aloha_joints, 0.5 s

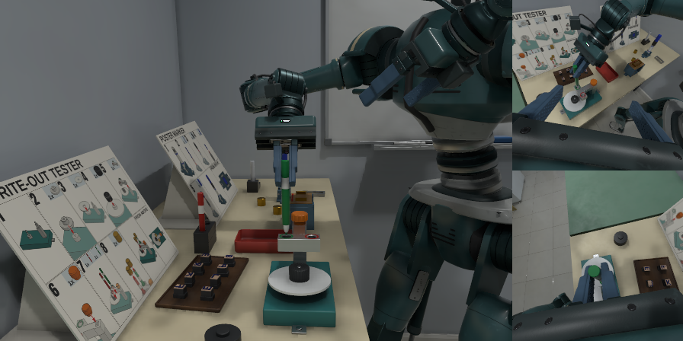R joints 74 37 -80 118 -117 58 24, 444 7 231, 33 56 -76, 86 -52 0, 13. L joints 33 54 -4 141 -79 81 -10, 322 133 370, 24 -76 -61, -97 -25 -6, 110. Torso joints 457. Base. Camera 804 661 402, -41 -89 -20, -90 43 -3
[0.568, 0.950, -0.078, 2.468, -1.373, 1.411, -0.169, 1.00, 1.287, 0.645, -1.402, 2.061, -2.043, 1.014, 0.426, 0.12, 0.457, 0.000, 0.000, 0.000]

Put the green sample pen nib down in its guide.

[0.567, 0.950, -0.078, 2.468, -1.373, 1.411, -0.169, 1.00, 1.231, 0.645, -1.428, 2.044, -2.108, 0.974, 0.422, 0.00, 0.457, 0.000, 0.000, 0.000]
